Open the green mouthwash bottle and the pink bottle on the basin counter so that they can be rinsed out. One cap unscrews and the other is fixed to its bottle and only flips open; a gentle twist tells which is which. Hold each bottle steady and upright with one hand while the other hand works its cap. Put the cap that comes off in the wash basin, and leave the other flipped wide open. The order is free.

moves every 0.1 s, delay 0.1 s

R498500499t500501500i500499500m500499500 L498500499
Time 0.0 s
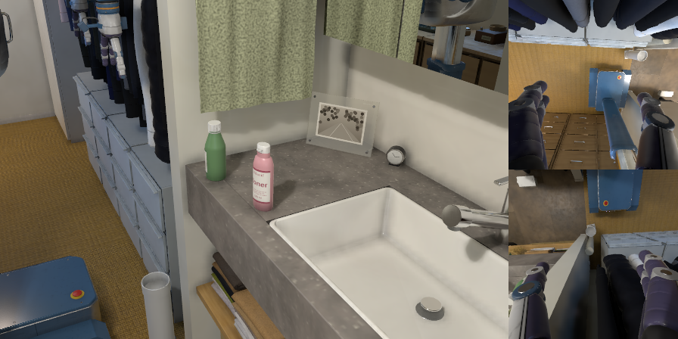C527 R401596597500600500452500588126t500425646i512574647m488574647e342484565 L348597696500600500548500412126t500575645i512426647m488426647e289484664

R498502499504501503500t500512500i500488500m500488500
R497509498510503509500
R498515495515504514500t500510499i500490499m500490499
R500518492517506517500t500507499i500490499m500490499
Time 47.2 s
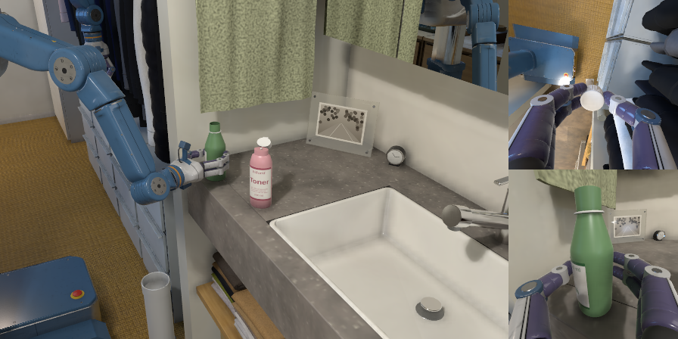C527 R474644553558501581581501442053t500464645i512534646m488534646e395577526 L359636688504600492581501558022t500521645i512483646m488479647e323504667

Rt500485500i500516500m500516500
Ri500513500m500513500
Rt500491500
hold
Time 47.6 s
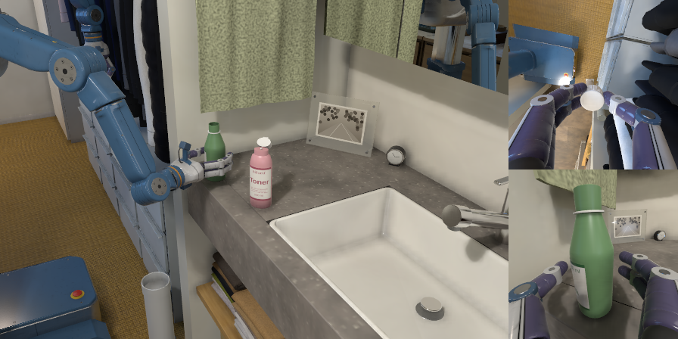C527 R474644553558501581581501442079t500451645i512547646m488547646e395577526 L359636688504600492581501558022t500521645i512483646m488479647e323504667

hold
hold
hold
R491497490 L502504489493505499500
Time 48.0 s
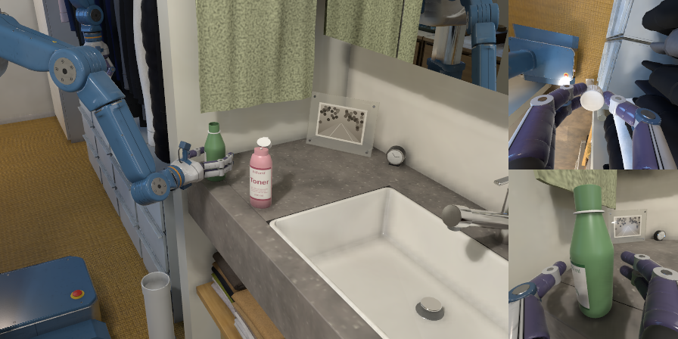C527 R474644553558501581581501442079t500451645i512548646m488548646e395577526 L359636688504600492581501558022t500521645i512483646m488479647e323504667

R482497481 L505509480487511498500
R471499473499499500500 L506512474483514496500
R462502473499498500500 L507513471480515495500
R452507484499495500500 L507515468479516493500
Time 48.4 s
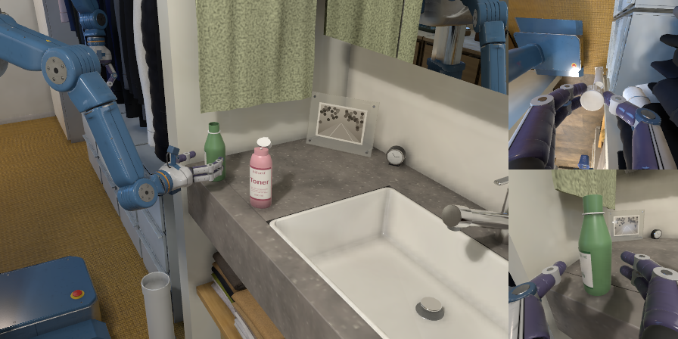C527 R464645544557501582582501443080t500451645i512548646m488548646e392575518 L363640678505595470591509541022t500521645i512483646m488479647e327510675

R443511498499492500500 L507516466478517490500
R442514513498490500500 L508517465477517487500
R444516523498488501500t500507500i500494500m500494500 L508518464477517486500
R446516530498486501500t500504500i500497500m500497500 L508520462477517483500
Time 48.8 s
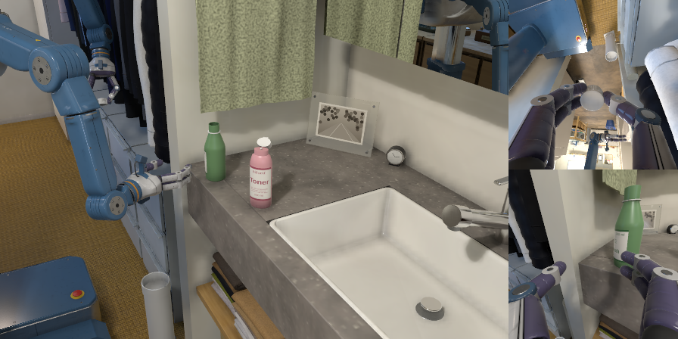C527 R440651548547503588588500453077t500453645i512547646m488547646e390573513 L367647664508580441599502515022t500521645i512483646m488479647e334524681

R448516533497486501500t500514499i500490500m500490500 L507520460477516481500
R449516535497485501500t500504500i500495500m500495500 L507521458476515478500
R450515535497485501500t500504500i500495500m500495500 L506520457477514476500
R449515536497484501500t500504500i500496500m500496500 L506520456477513474500
